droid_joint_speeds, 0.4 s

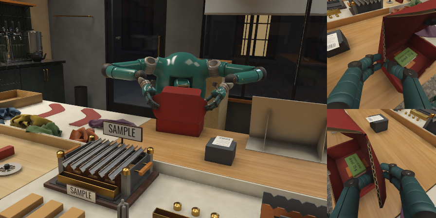R joints 79 75 -53 119 61 -43 117, 581 -124 145, 59 51 -62, 69 -72 6, 0, tips 0 -9 143, 12 5 146, -12 8 148. L joints 82 81 -57 112 85 -34 92, 593 151 158, 53 -60 -60, -77 -64 -4, 0, tips 0 9 145, 12 -8 148, -12 -6 146. Torso joints 402. Base. Camera 2037 7 530, -96 -6 -26, -8 100 4

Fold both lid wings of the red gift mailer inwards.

[0.00, 0.01, 0.00, 0.01, 0.00, 0.00, 0.00, 0.94, 0.000, -0.024, 0.005, 0.000, 0.021, 0.004, 0.000, 0.029, 0.005, 0.00, 0.00, 0.00, 0.00, 0.00, 0.00, 0.01, 0.94, 0.000, 0.028, 0.008, 0.000, -0.019, 0.002, 0.000, -0.026, 0.006, 0.000, 0.000, 0.000, 0.000]
